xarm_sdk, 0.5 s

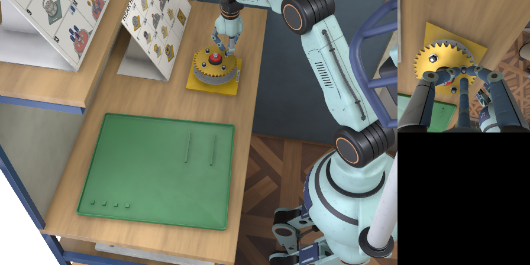R 390 -415 109, 0 0 -100, -99 14 0, 16, tips 0 -16 146, 14 7 146, -14 9 146. Base. Camera 290 795 1255, 9 -59 -81, -98 -17 1
arm.set_servo_cartesian([390.5, -414.8, 108.8, -179.7, -0.2, -97.8])
arm.set_gripper_position(95)
arm.move_thumb(0.0, -15.8, 146.1)
arm.move_index(14.0, 7.0, 146.4)
arm.move_middle(-13.6, 9.0, 146.4)
base.move(0.0, 0.0, 0.0)

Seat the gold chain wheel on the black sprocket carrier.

arm.set_servo_cartesian([407.6, -398.2, 132.6, -179.6, -0.3, -96.5])
arm.set_gripper_position(266)
arm.move_thumb(0.0, -30.8, 146.1)
arm.move_index(26.0, 15.0, 146.4)
arm.move_middle(-26.6, 15.0, 146.4)
base.move(0.0, 0.1, 0.0)
